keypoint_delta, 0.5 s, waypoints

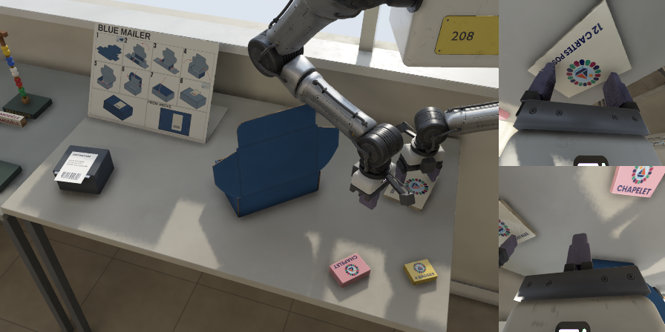R 263 872 797, 0 100 0, -72 0 -69, 0. L 432 956 959, 0 100 0, 98 0 18, 80. Base. Camera 1778, -1 69 73, 100 2 0

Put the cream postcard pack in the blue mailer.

R581530553503500505502500494 L537470553428499507571499494 B500500500
